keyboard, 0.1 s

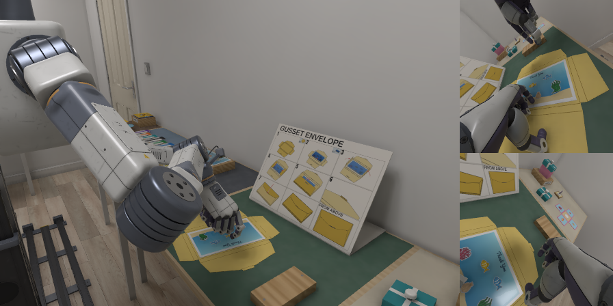R -33 461 686, -13 99 9, 81 16 -57, 39, tips 15 9 117, 15 83 116, 6 43 74, -10 40 66, -22 39 60. L -71 540 855, 4 100 -3, -73 5 68, 38, tips 15 -10 113, 15 -83 114, 6 -44 74, -10 -40 66, -21 -39 60. Base. Camera 547, -1 34 94, 100 2 0

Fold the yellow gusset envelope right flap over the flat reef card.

R> a8 f1 w1 k1 q7 l2 x5 L> x1
